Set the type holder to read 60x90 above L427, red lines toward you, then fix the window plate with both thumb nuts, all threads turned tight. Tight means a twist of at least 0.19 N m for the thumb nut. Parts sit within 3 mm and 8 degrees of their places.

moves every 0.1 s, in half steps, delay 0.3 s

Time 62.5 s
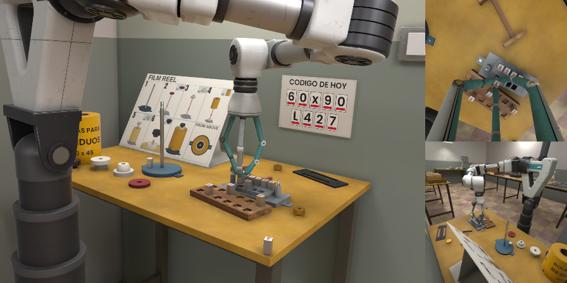C514 R522573493499600500578500438014t500489699i513507699m487507699e558487413

hold
R498500499500502498500
hold
R498502500500502498500
R498504500
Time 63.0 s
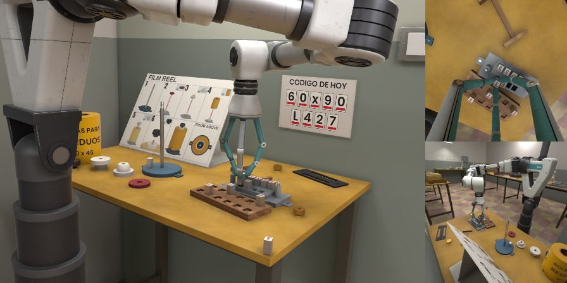C514 R522574493499600500578501438014t500489699i513507699m487507699e558488413

R498506500
R498508500
R496510499
R496510499
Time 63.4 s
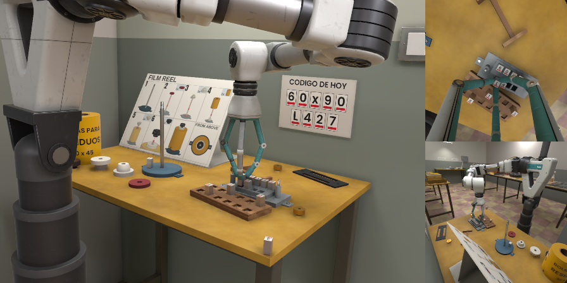C514 R522574493500600500578500437014t500489699i513507699m487507699e558488413

R498510499
R498506500
hold
hold
